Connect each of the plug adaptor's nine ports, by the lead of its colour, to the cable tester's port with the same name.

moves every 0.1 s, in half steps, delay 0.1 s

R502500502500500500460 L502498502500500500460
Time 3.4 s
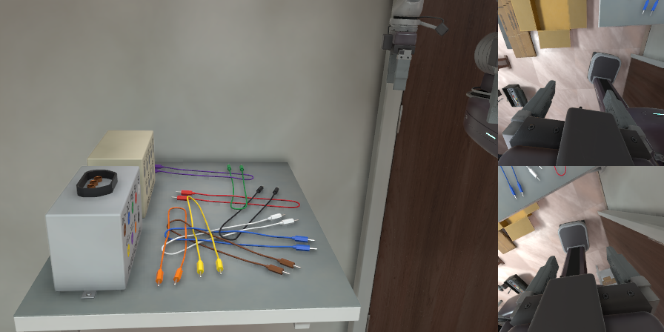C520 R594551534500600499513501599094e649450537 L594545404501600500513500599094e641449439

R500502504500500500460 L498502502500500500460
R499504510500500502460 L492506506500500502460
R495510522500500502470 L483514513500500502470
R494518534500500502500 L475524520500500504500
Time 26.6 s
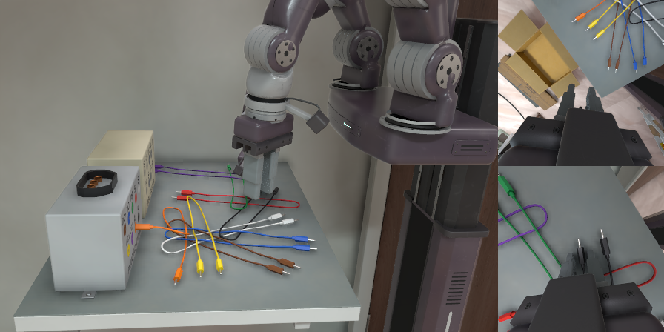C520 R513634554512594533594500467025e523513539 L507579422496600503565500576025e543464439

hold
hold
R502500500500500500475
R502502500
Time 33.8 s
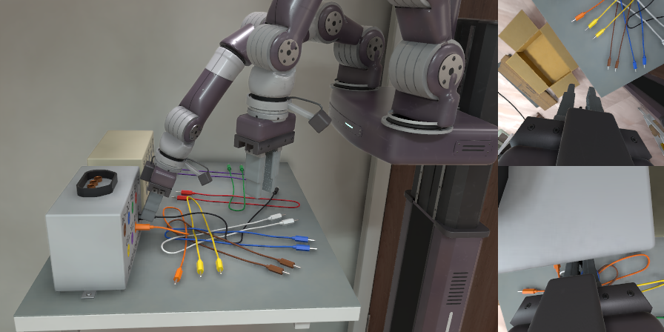C520 R447621480464593497491500600012e509520510 L507579422496600503565500576025e543464439

hold
hold
R468490495497500508500
R463490494497500506500
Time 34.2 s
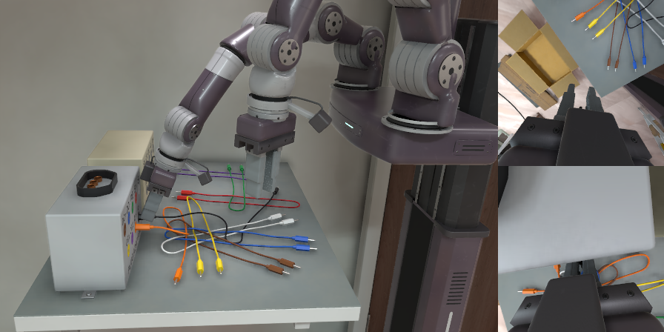C520 R447621480464593497491500600012e509521510 L508579422496600503565500576025e543464439

R458490495
R454488494
hold
hold
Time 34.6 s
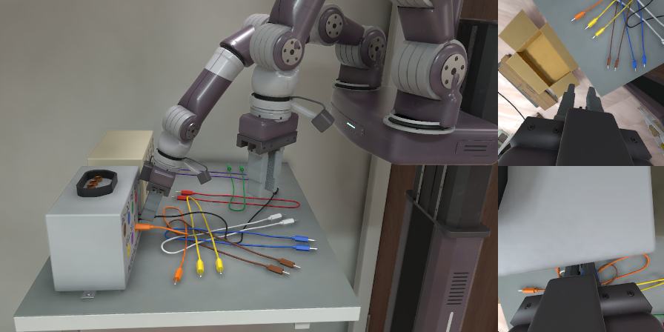C520 R447621480466594497491500600012e508522511 L508579422496600503564500576025e543464439

R478494498497500506500
R498498502498500502510
R502498502500500500508
hold
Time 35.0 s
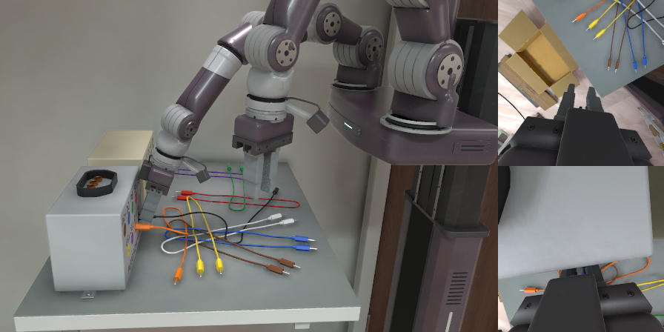C520 R446621480467594496491501600022e508520511 L506579422497600503565500576025e543464439

R506496501
hold
hold
R504498503
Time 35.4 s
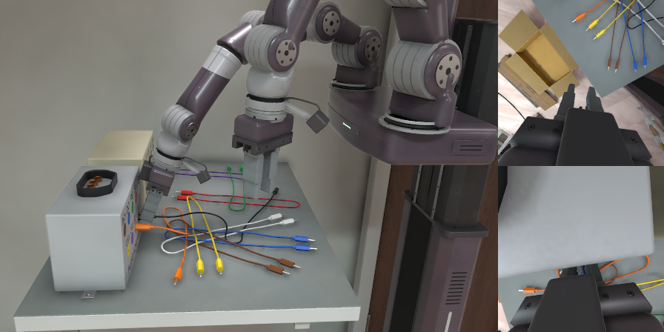C520 R447621480466594497491500600020e509519510 L507579422496600503564500576025e543463439

R507490505
R515480509
R527470519500500498500
R537464531501500496500
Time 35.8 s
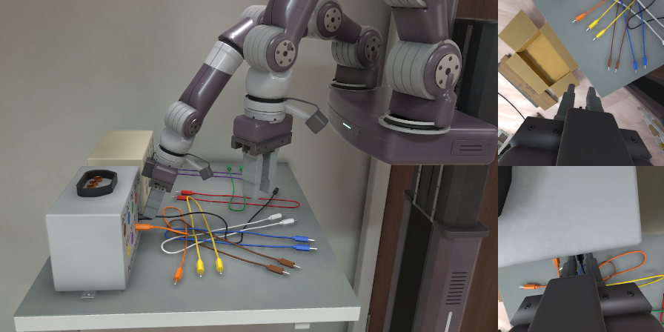C520 R450618482467594497491500600020e510514511 L507580422497600504565500576025e543463439

R551460549501500494500 L500498510
R560458563501500492500 L494502521
R567458574500500490500 L488506536
R571460583500498488505 L481508552500498500500
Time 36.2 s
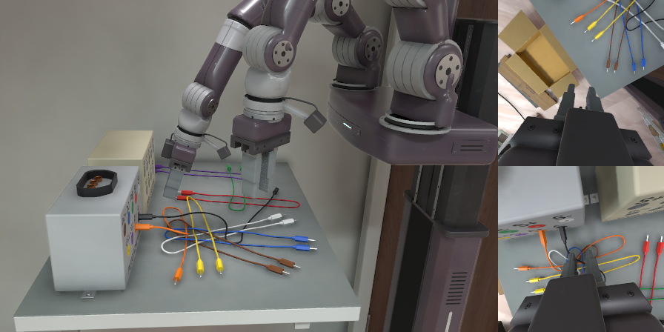C520 R460610491470595497490500600020e513502515 L506580424497600503565500576025e543464440

R573462585502498486500 L474512569502494502500
R573466585502496486500e513434543 L468514582503490505500e486506520
R572468587502496486500 L462518593505488505500e471516542
R572468589502496486500 L459522601505484507500
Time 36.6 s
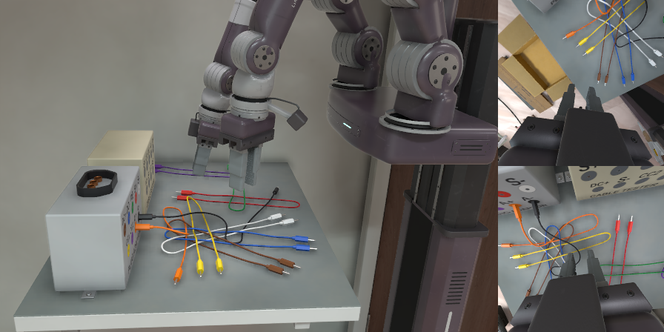C520 R476601511480598497487501599025e518483528 L498584442494600504559500580025e537466449

R572470589502494486500 L458524604505480509500
R572472589502494488500 L458522604507480509500
R567472586504494489500 L458522604507480509500
R560472587504492489500 L458524602507480509500
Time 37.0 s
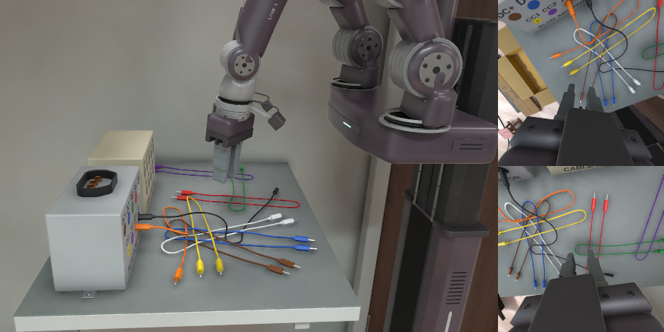C520 R491595530487599497483500599025e522473539 L488589464488599506547501588025e530471460

R552472588502492490500 L456526602507478509500
R546474589501492492500 L455526600507478509500
R541474592503490492500 L457528600505480509500
R539474596503490494500 L456528602505480509500
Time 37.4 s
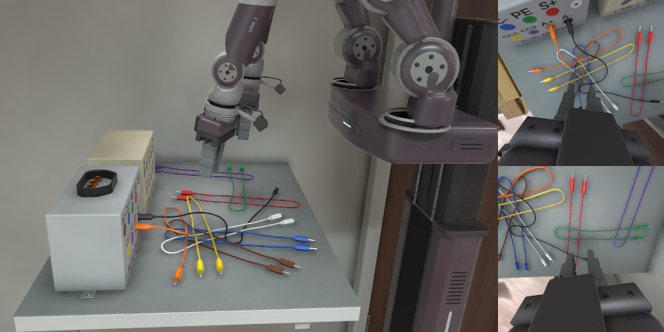C520 R500590549493600498476501597025e528467551 L479596485481598506533500594025e524478474

R543474603503492496500 L459530601504480511500
R551476606503492496500 L459532599504480511500
R563476608503490496500 L459536599505482509500
R571478605503490496500 L460540595503484509517
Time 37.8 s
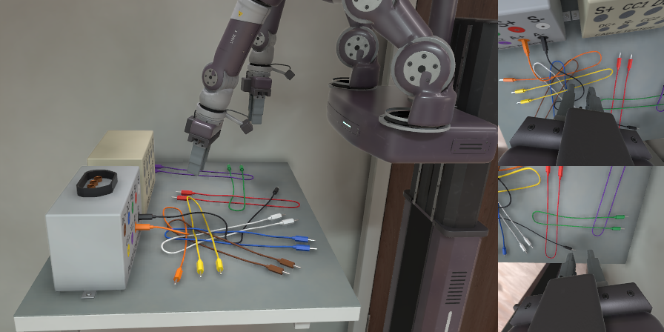C520 R510584571495600498470501595025e538462565 L469603506475597505519500598025e520489488

R579478595502490498500 L460542593503486509500
R582480581502492498500 L462546591503488507500
R577484558502494498500 L466550583503492505500
R569488534502494498500 L470554572
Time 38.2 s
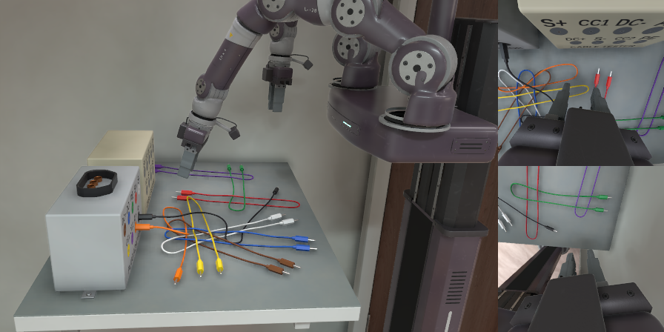C520 R526580589495600497464501593025e550459572 L461614526471596503510500599042e518506500

R557492512 L477552555502498502500
R543494499500496498500 L484550536
R525496496 L491540519
L497528508
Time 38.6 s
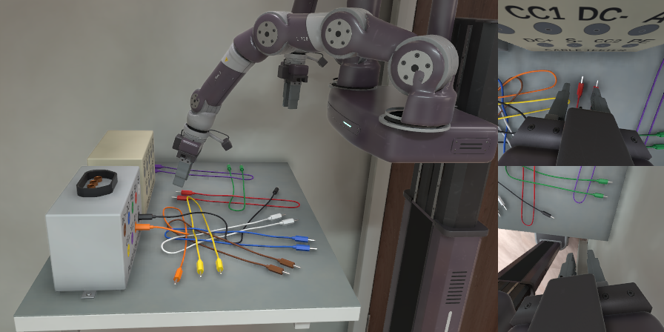C520 R535579590495600497461501592025e556457572 L457625535470595502509500600042e517522504

R504498499 L500512502
hold
hold
hold
hold
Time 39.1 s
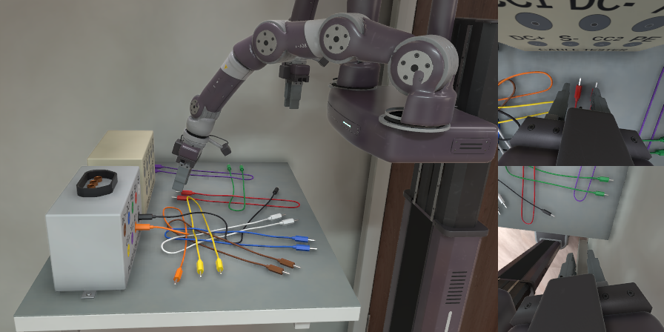C520 R535579590496600497461501592025e556457572 L457626535470595503509500600042e517524505

hold
hold
R503498496 L501498496
hold
R505498497
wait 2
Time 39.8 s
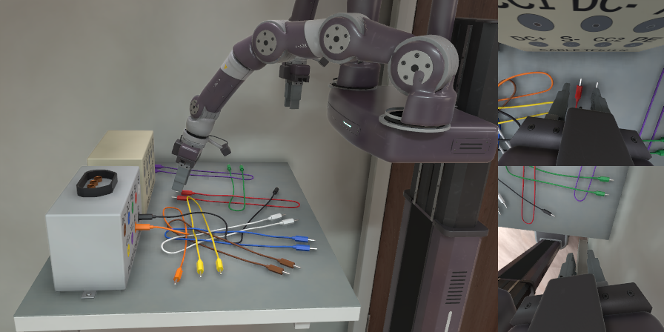C520 R535579590496600497461501592025e556457572 L456626535470595503509500600042e517524504

L507498497500500500483
L509500497
L515502496500498500500
L519506495
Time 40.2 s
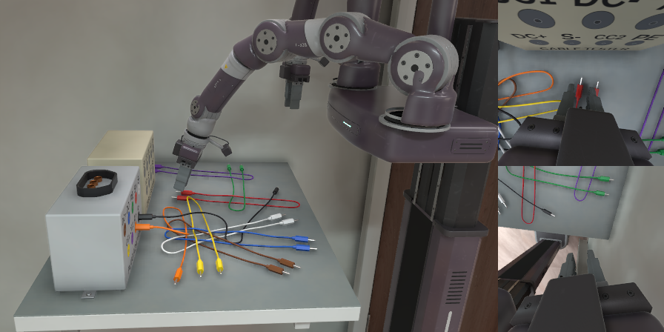C520 R535579590496600497461501592025e556457572 L457627535470595503509500600025e517523505

L519516495500498502500
L515526496
L509526497
L505524497
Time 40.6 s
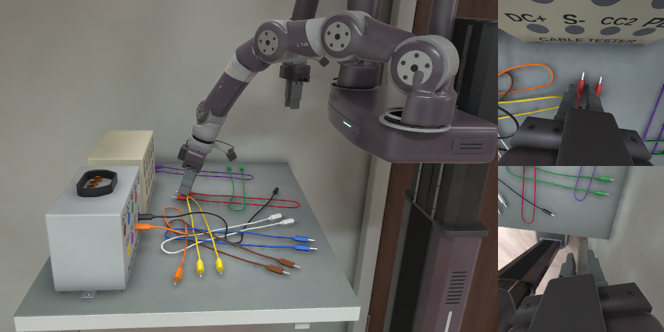C520 R536579590496600497461501592025e556457572 L461631534469595502508500600025e518526505

L502516498
L502510498
L502506498
L500504498
